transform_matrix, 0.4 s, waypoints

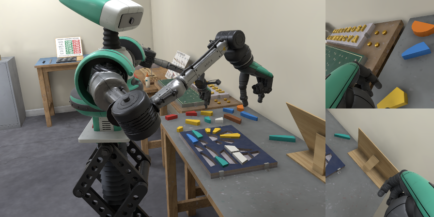R 476 -261 1220, 1 0 -100, 87 50 1, 27, tips 15 18 125, 15 76 126, 7 44 74, -10 40 66, -21 39 60. L 437 656 909, 1 2 -100, -34 -94 -2, 24, tips 15 -20 125, 15 -74 125, 6 -44 74, -10 -40 66, -21 -39 60. Base. Camera 233 -1201 1522, -4 95 -32, 100 2 -5
right matrix: -0.495 0.869 0.010 0.476 0.869 0.495 -0.001 -0.261 -0.005 0.008 -1.000 1.220; gripper: 0.027; thumb: 0.015 0.018 0.125; index: 0.015 0.076 0.126; middle: 0.007 0.044 0.074; ring: -0.010 0.040 0.066; little: -0.021 0.039 0.060
left matrix: 0.941 -0.339 0.011 0.437 -0.339 -0.941 0.021 0.656 0.004 -0.023 -1.000 0.909; gripper: 0.024; thumb: 0.015 -0.020 0.125; index: 0.015 -0.074 0.125; middle: 0.006 -0.044 0.074; ring: -0.010 -0.040 0.066; little: -0.021 -0.039 0.060
base: 0.000 0.000 0.000

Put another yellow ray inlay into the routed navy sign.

right matrix: -0.495 0.869 0.009 0.476 0.869 0.495 0.000 -0.262 -0.005 0.008 -1.000 1.220; little: -0.021 0.040 0.060
left matrix: 0.942 -0.335 0.015 0.438 -0.336 -0.942 0.029 0.659 0.005 -0.033 -0.999 0.886; thumb: 0.015 -0.019 0.124; middle: 0.006 -0.043 0.075; little: -0.021 -0.039 0.059
base: 0.000 0.000 -0.001
